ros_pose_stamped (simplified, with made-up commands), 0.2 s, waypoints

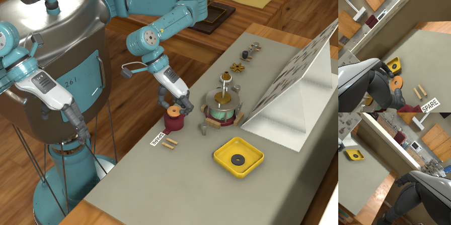R 433 -305 316, 0 0 -100, 100 0 0, 96, tips 15 -12 123, 21 106 124, 4 106 125. L 505 18 137, 0 -1 -100, -100 -4 0, 20, tips 17 -22 107, 17 -71 108, 6 -43 65. Base. Camera 993 -702 944, -42 60 -68, 83 55 -3
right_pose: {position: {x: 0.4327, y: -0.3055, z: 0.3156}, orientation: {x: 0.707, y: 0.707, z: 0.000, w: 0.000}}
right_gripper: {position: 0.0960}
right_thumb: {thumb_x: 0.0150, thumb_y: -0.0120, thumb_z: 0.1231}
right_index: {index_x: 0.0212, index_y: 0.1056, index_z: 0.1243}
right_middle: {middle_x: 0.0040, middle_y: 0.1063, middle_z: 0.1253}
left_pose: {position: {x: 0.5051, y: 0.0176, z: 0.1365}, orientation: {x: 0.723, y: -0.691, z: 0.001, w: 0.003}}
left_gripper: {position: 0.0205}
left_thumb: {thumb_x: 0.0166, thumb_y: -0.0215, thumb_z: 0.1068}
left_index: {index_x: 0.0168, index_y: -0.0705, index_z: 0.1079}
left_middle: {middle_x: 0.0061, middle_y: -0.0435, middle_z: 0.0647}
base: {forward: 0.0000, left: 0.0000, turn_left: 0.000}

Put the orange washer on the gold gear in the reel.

right_pose: {position: {x: 0.4328, y: -0.3053, z: 0.3156}, orientation: {x: 0.707, y: 0.707, z: 0.000, w: 0.000}}
left_pose: {position: {x: 0.5185, y: 0.0542, z: 0.1675}, orientation: {x: 0.737, y: -0.675, z: 0.001, w: 0.003}}
left_gripper: {position: 0.0058}
left_thumb: {thumb_x: 0.0165, thumb_y: -0.0244, thumb_z: 0.1057}
left_index: {index_x: 0.0170, index_y: -0.0660, index_z: 0.1064}
left_middle: {middle_x: 0.0061, middle_y: -0.0435, middle_z: 0.0646}
base: {forward: 0.0000, left: 0.0002, turn_left: 0.000}
